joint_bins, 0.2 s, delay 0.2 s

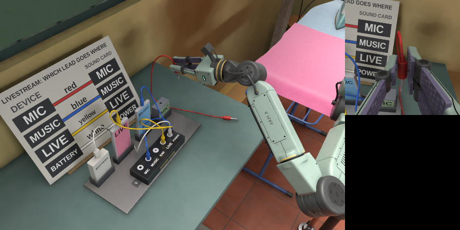R joints -99 84 59 124 115 54 -40, 729 263 235, 96 6 -28, 10 -99 11, 13. Torso joints 575. Base. Camera 264 913 810, 42 -57 -71, -80 -60 1

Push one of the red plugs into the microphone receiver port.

123 103 146 125 150 105 145 1 129 128 128 128
